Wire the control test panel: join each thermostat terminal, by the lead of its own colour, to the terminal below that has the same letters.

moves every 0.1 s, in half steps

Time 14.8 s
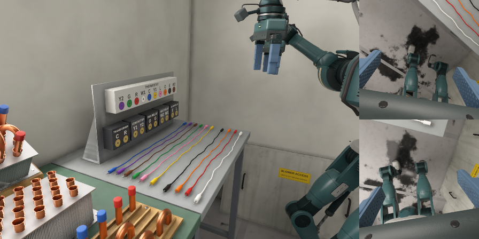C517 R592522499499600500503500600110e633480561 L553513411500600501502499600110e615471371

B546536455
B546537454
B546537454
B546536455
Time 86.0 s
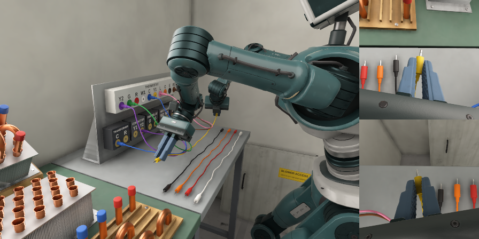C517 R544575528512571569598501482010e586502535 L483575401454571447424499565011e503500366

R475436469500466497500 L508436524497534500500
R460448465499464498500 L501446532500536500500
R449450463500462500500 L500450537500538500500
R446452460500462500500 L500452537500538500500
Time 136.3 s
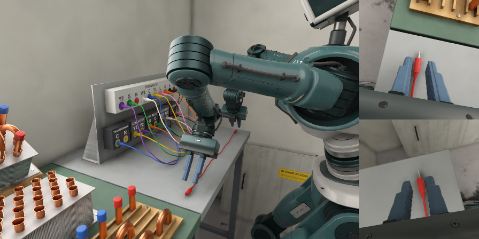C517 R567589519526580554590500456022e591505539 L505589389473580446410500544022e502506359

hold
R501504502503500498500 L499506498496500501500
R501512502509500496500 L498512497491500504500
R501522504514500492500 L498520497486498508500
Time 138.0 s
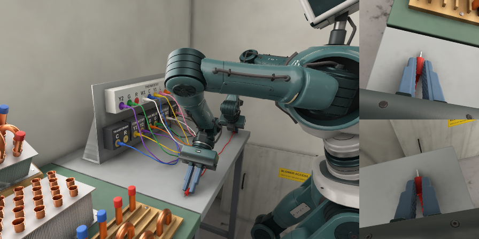C517 R567597520531570564590501455010e581512534 L504597388469570436410499543011e500512369

hold
R504498499497498500500 L502500499
R503488498 L503490500499502498500
R498470497500494500500 L502472503500506500500
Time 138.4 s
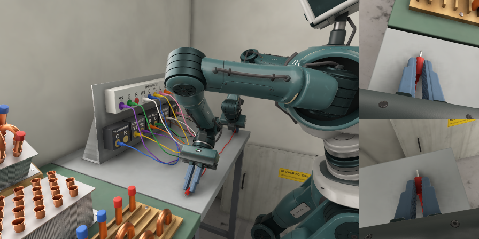C517 R568595520531571564590500457010e582511534 L504596389468570436410500544011e501511369

R493452493501490502500 L500452507501512502500
R486438488501484502500 L498436511501516502500
R473426483501478502500e502446489 L495424514501522502500
R456422477502474503500e495442479 L487422517501526502500
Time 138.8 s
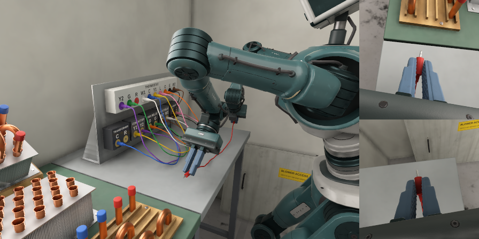C517 R563581517520571568595502470010e583502533 L504581391459571443418498557011e502502366

R440426472501470504500 L481426519502530503500
R429432467501468504500 L472432520502532503500
R417434464501466504500 L469434522502534503500
R413438462501464504500 L468438523502534503500
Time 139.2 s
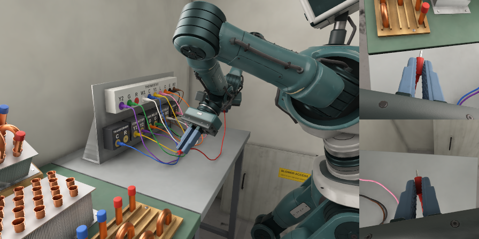C517 R547567510502570571600505493010e581492527 L498567396445571456434495575011e506492360

R413442462501464504500 L468440523502536503500
R413446459499464506500 L468448523504536502500
R413450455499464506500 L469458522505536504500
R411458446499464506500 L471472521505536504500e519488459
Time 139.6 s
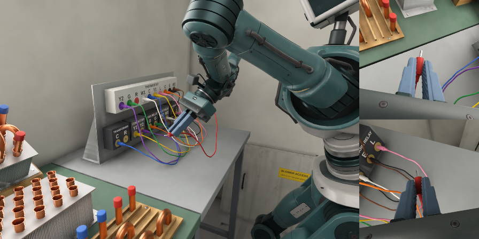C517 R529555500480570569598508519010e577486520 L491556400434570474456491589011e510486351

R412466440499464506500 L474486522504534502500
R413474435496464505500 L475500523504536499500
R413480432496464505500e475494459 L476508522506536501500e502536452
R414482429498464504500 L478512521506536501500e501552450
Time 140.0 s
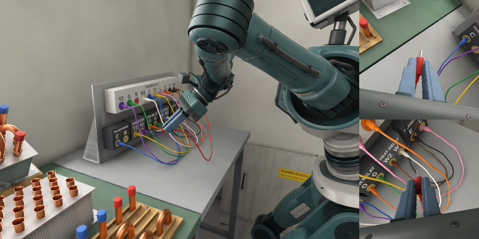C517 R510549486461570560589512544010e572485512 L486556405429570495481488597011e512489341

R413482427498464504500 L478514521506536501500e504554450
R413482427496464505500 L476514522506536501500e508548450
R414482429496464505500 L479514522504536499500e512542452
R416484432496464505500 L475516523504534499500e511542460
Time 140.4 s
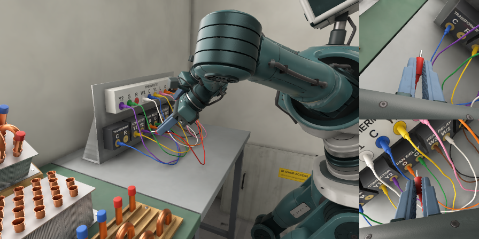C517 R491545471445570546574515565010e566486503 L481559410430570516507485599011e514499331

R422488440495468504500 L470520527504532499500e508538470
R430492452495472504500 L462526530504528499500e502524489
R440498465495476504500 L456530534504522499500
R449504478497480502500 L451534541504518499500
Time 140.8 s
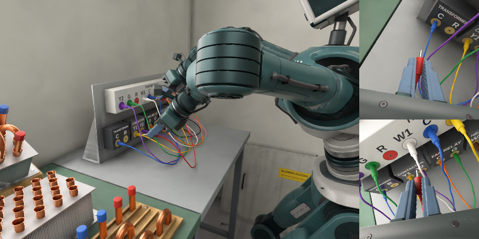C517 R478544462437570534561518577010e562490498 L474564416434570529524482596011e514504328

R456508490498484501500 L444538548502516499500
R462510495498486501500 L446540552502514499500
R466508497497488502500 L449540556502514499500
R470508497498488501500 L457536556503512500500
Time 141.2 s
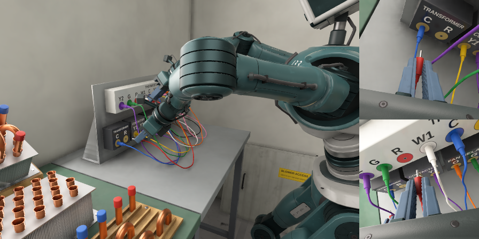C517 R469546461433570525551519584010e560494497 L461573428439570538535481592011e508507338

R473508497500488503500 L465532557503512500500
R477506499500490503500 L473526552502510499500
R483504500498492501500 L480518544502510499500e486500542
R487502499497492500500 L487512534
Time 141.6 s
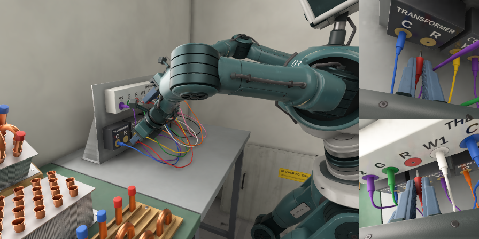C517 R464547460431569520545520587010e559496497 L455578438442569543542480588011e504509348

R492502499 L492508523501504502500
R497502500500498500500 L497506512
R499500498 L501502504500502500500
R500500500 L500500500
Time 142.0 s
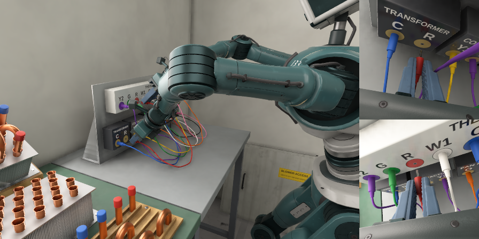C517 R463547460430569518543520588010e558497497 L455579441443569545544479588011e503510351

hold
hold
R498500501 L497500500
R496498501 L494500502
R491498504 L491500504
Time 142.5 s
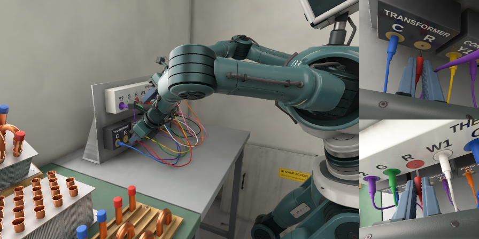C517 R463547460430569519543520588010e558497497 L454579441443569544543480588011e503509352

R486498505 L487500507
R483500507 L484500509
R483500507 L481498509
R481500509 L481500509
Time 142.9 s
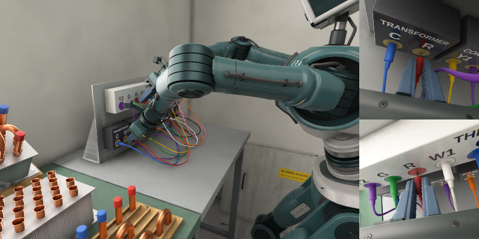C517 R460547462430570518543520588010e557499496 L451579442443569544544479588011e502509354

R478500511 L477498509
R477500512 L474500512
R474500512 L472500513
R472500513 L472500513
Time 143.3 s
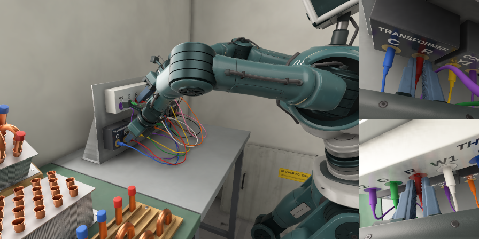C517 R458547463432571518544520588010e557500494 L449579443444570544543480588011e502509356

R475500510 L474500512
R478500511 L477500509
hold
hold
R483500507 L483500507
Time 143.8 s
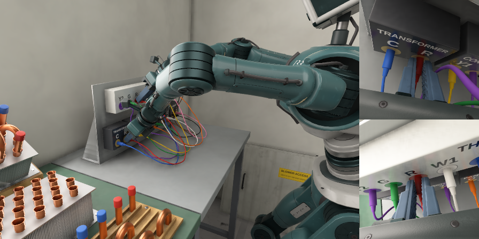C517 R458547463432571518544519588010e556501494 L449579443444570544543480588011e502509357

R489500505 L491500504
R497500502 L497500500
R500500500 L503500498
R502500499
